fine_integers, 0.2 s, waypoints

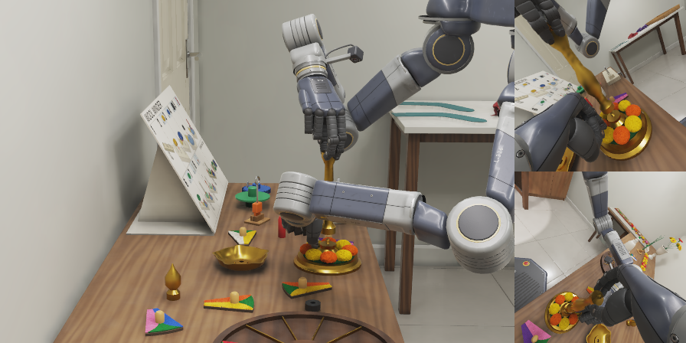R 380 -21 1005, 0 0 -100, -13 99 0, 22, tips 15 27 124, 23 65 125, 6 63 125, -10 43 56, -22 41 51. L 408 -8 827, -19 -34 -92, 13 92 -37, 0, tips 21 -44 80, 17 -48 124, 6 -44 74, -10 -40 66, -22 -39 60. Base. Camera 716 1360 1330, -14 -96 -25, -99 14 0
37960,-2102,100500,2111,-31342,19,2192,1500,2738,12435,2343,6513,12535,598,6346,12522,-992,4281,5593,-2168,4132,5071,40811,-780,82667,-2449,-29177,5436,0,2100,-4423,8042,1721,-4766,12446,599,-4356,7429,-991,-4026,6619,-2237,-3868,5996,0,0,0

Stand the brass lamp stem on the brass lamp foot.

37951,-2145,100456,2111,-31336,10,735,1766,5132,11639,2119,5007,12033,588,5450,12177,-1031,4238,5593,-2119,4114,5100,40785,-795,81807,-2441,-29190,5239,0,2134,-4420,8048,1701,-4784,12485,598,-4357,7421,-1040,-4004,6690,-2262,-3807,6036,-4,-7,1
